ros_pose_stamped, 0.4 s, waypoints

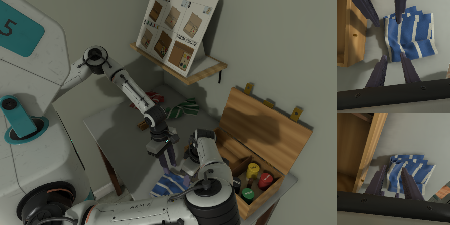R 467 -152 57, -6 18 -98, -95 -30 0, 40. L 437 -60 56, 6 -18 -98, -96 -29 0, 35. Base. Camera 143 -538 818, 41 65 -64, 82 -58 -5
right_pose: {position: {x: 0.4666, y: -0.1524, z: 0.0573}, orientation: {x: -0.802, y: 0.590, z: 0.077, w: 0.057}}
right_gripper: {position: 0.0402}
left_pose: {position: {x: 0.4366, y: -0.0596, z: 0.0561}, orientation: {x: 0.801, y: -0.591, z: 0.078, w: 0.058}}
left_gripper: {position: 0.0348}
base: {forward: 0.0000, left: 0.0000, turn_left: 0.000}

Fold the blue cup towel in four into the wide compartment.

right_pose: {position: {x: 0.4667, y: -0.1522, z: 0.0217}, orientation: {x: -0.802, y: 0.590, z: 0.077, w: 0.057}}
left_pose: {position: {x: 0.4371, y: -0.0591, z: 0.0177}, orientation: {x: 0.803, y: -0.588, z: 0.078, w: 0.057}}
